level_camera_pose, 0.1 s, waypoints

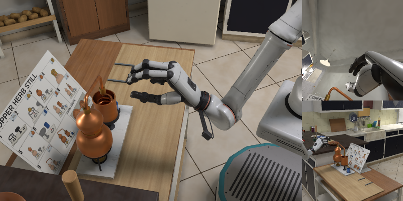R -67 654 690, -98 15 10, -13 -98 18, 34, tips 21 39 177, 34 94 178, 9 94 178, -14 57 94, -30 55 85. Camera 1788, -2 72 69, 100 3 0
R483664422402515510487402518034t500500500i500500500m500500500r500500500l500500500

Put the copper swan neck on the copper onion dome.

done
